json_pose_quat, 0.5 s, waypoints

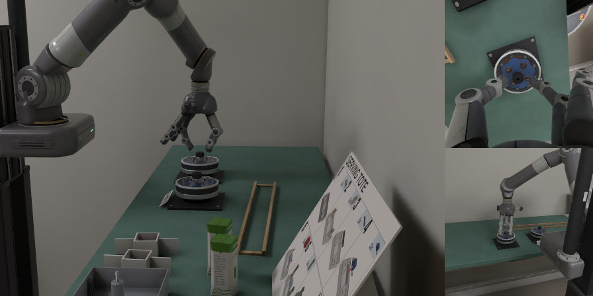R 479 235 114, -3 -1 -100, -92 38 2, 43, tips 0 -34 176, 30 115 166, 0 32 178, -30 115 165. Base. Camera 641 -1629 519, -5 97 -22, 100 5 0
{"arm": {"position": [0.479, 0.235, 0.114], "rotation": [0.014, 0.557, -0.831, -0.005], "gripper": 0.043, "thumb": [0.000, -0.034, 0.176], "index": [0.030, 0.115, 0.166], "middle": [0.000, 0.032, 0.178], "ring": [-0.030, 0.115, 0.165]}, "base": [0.000, 0.000, 0.000]}

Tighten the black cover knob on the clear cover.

{"arm": {"position": [0.480, 0.235, 0.195], "rotation": [0.015, 0.557, -0.831, -0.005], "gripper": 0.044, "thumb": [0.000, -0.035, 0.176], "index": [0.030, 0.122, 0.160], "middle": [0.000, 0.033, 0.178], "ring": [-0.030, 0.124, 0.157]}}
